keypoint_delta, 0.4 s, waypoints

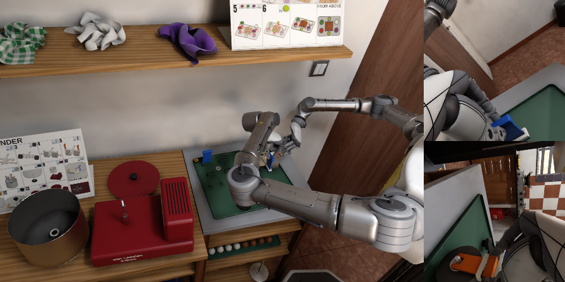R 403 988 1036, -72 67 -20, 24 -4 -97, 18, tips 15 27 134, 16 73 135, 7 49 68, -11 47 60. L 333 933 940, 4 100 -2, -95 3 -31, 0, tips 17 -39 134, 18 -62 136, 7 -49 68, -11 -47 60. Base. Camera 1915, 5 67 74, 100 -7 0

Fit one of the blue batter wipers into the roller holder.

R500500500503499485496500514t503528491i505473490m500499501r500500500 L499544495500501504500501503t504488497i501513496r500500500 B500500500
